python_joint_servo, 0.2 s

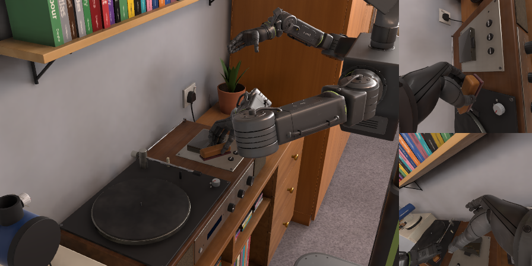R joints 58 55 -41 122 -100 47 -99, 505 -72 448, -6 91 -41, 100 5 -3, 81, tips 13 -10 103, 18 89 104, 3 90 105, -11 90 102, -24 88 86. L joints 87 61 -104 136 37 -72 34, 453 213 213, 22 46 -86, -75 64 15, 25, tips 13 -18 104, 17 -57 105, 3 -55 105, -10 -53 102, -23 -52 92. Torso joints 726. Camera -10 1252 905, 40 -77 -49, -89 -46 0
right.servo_j([1.016, 0.964, -0.722, 2.130, -1.753, 0.825, -1.725])
right.gripper.move(0.081)
right.move_thumb(0.013, -0.010, 0.103)
right.move_index(0.018, 0.089, 0.104)
right.move_middle(0.003, 0.090, 0.105)
right.move_ring(-0.011, 0.090, 0.102)
right.move_little(-0.024, 0.088, 0.086)
left.servo_j([1.521, 1.073, -1.823, 2.371, 0.641, -1.257, 0.586])
left.gripper.move(0.025)
left.move_thumb(0.013, -0.018, 0.104)
left.move_index(0.017, -0.057, 0.105)
left.move_middle(0.003, -0.055, 0.105)
left.move_ring(-0.010, -0.053, 0.102)
left.move_little(-0.023, -0.052, 0.092)
torso.move(0.726)

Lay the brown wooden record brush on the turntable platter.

left.servo_j([1.522, 1.254, -1.810, 2.326, 0.657, -1.238, 0.567])
left.gripper.move(0.010)
left.move_thumb(0.012, -0.036, 0.099)
left.move_index(0.017, -0.046, 0.102)
left.move_middle(0.003, -0.052, 0.104)
left.move_ring(-0.010, -0.048, 0.101)
left.move_little(-0.023, -0.053, 0.092)
